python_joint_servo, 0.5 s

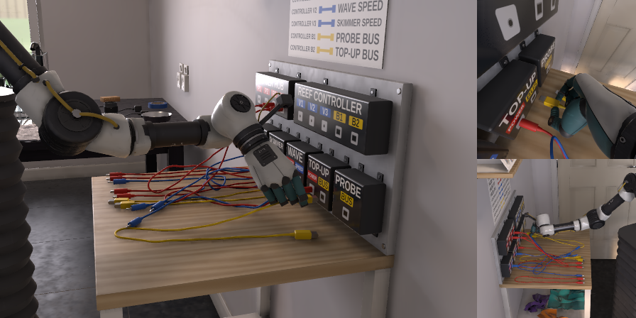R joints 21 31 64 -16 -77 123, 464 -625 47, 43 -23 -87, -49 -87 -1, 4, tips 18 33 107, 18 59 108, 7 45 63, -10 43 56, -22 41 51. Torso joints 402. Base. Camera -252 -1156 373, 69 68 -26, 70 -71 1
arm.servo_j([0.361, 0.544, 1.120, -0.271, -1.338, 2.148])
arm.gripper.move(0.004)
arm.move_thumb(0.018, 0.033, 0.107)
arm.move_index(0.018, 0.059, 0.108)
arm.move_middle(0.007, 0.045, 0.063)
arm.move_ring(-0.010, 0.043, 0.056)
arm.move_little(-0.022, 0.041, 0.051)
torso.move(0.402)
base.move(0.000, 0.000, 0.000)

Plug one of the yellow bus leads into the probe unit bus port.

arm.servo_j([0.420, 0.527, 1.030, -0.318, -1.297, 2.129])
arm.gripper.move(0.000)
arm.move_thumb(0.018, 0.041, 0.102)
arm.move_index(0.020, 0.049, 0.102)
arm.move_middle(0.007, 0.044, 0.063)
arm.move_ring(-0.011, 0.042, 0.056)
arm.move_little(-0.021, 0.040, 0.052)
